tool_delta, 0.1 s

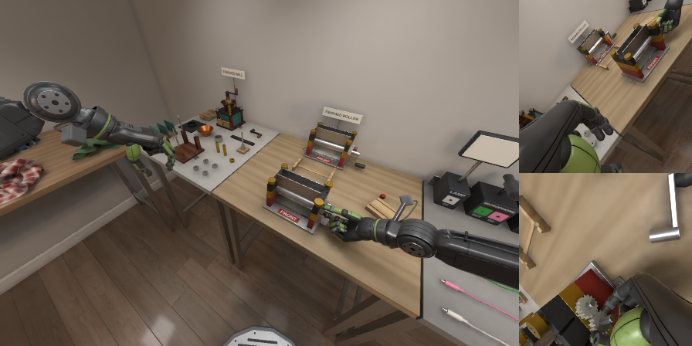R 209 472 339, -84 1 55, 15 97 21, 14, tips 16 26 124, 15 66 126, 6 45 62, -10 43 56, -22 42 51. L -273 317 369, 0 100 0, -82 0 -58, 36, tips 15 -21 125, 24 -72 125, 6 -73 126, -10 -41 66, -21 -39 60. Base. Camera 549, 0 67 74, 100 0 0

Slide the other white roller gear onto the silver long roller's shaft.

R500500500500500500501t500498500i500502500m500499501r500500500l501499501 L500500500500500500501t500500500m499500500r500500500l500500500 B500500500
